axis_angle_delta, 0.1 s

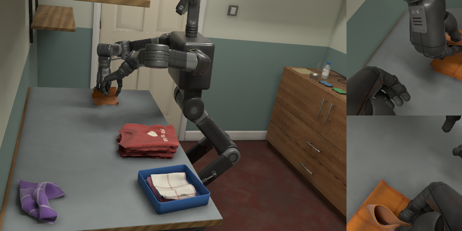R 423 -79 63, 1 -43 -90, -4 90 -43, 0, tips 14 38 126, 20 52 126, 3 52 128, -13 47 122, -27 49 110. L 404 86 113, -1 0 -100, -91 41 1, 30, tips 15 -24 124, 21 -69 125, 4 -69 125, -12 -70 121, -28 -72 109. Base. Camera 583 1817 784, -26 -88 -40, -97 23 13

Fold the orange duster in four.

right position: -0.1 1.0 -1.0; rotation: -0.96 -0.29 -0.01 1.0; thumb: 0.3 2.7 -1.1; index: -0.1 -1.3 -0.5; middle: 0.2 -1.1 -0.5; ring: 0.0 0.0 0.0; little: 0.0 0.1 0.0
left position: 0.0 0.0 0.0; rotation: 0.92 -0.39 0.00 0.1; thumb: 0.0 0.1 0.0; index: 0.0 0.0 0.0; middle: 0.0 0.0 0.0; ring: 0.0 0.0 0.0; little: 0.0 0.0 0.0
base: 0.0 0.0 0.0
